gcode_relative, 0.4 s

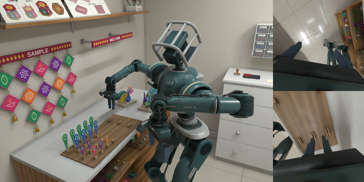R 354 -394 913, 4 2 -100, 53 -85 0, 24. L 362 408 1081, 0 0 -100, 0 -100 0, 110. Base. Camera 688 1059 1632, -32 -87 -37, -93 36 -3

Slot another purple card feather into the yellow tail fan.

T1 G91 G1 X41.0 Y87.0 Z-9.8 A-0.6 B1.3 C1.8 S24.4
